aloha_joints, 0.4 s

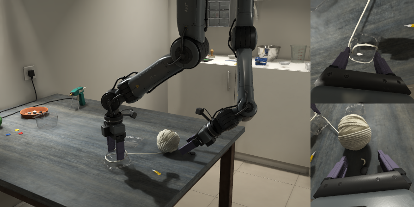R joints 0 1 -117 35 62 -34 -108, 177 -37 33, 76 12 -64, 16 -99 1, 88. L joints -2 -11 3 65 22 -61 39, 359 193 53, 0 0 -100, -89 46 0, 70. Torso joints 697. Base. Camera -388 1091 592, 51 -81 -29, -85 -53 -2
[-0.035, -0.190, 0.049, 1.135, 0.388, -1.063, 0.689, 0.75, 0.007, 0.022, -2.048, 0.611, 1.077, -0.591, -1.893, 0.94, 0.697, 0.000, 0.000, 0.000]

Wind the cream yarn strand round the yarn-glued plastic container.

[-0.007, -0.201, 0.087, 1.091, 0.393, -1.030, 1.389, 0.73, 0.006, 0.021, -2.048, 0.611, 1.076, -0.591, -1.892, 0.94, 0.698, 0.000, 0.000, 0.000]
